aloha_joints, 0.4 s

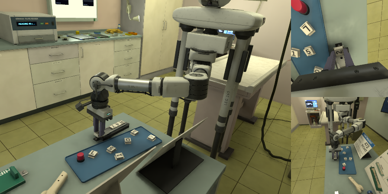R joints -19 95 94 91 87 84 117, 747 -247 39, 4 -2 -100, -16 -99 1, 26. Torso joints 640. Camera 1306 279 552, -80 -44 -41, -52 85 8
[-0.340, 1.655, 1.647, 1.595, 1.520, 1.464, 2.046, 0.23, 0.640]

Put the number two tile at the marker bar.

[-0.381, 1.656, 1.651, 1.721, 1.498, 1.474, 1.966, 0.18, 0.640]
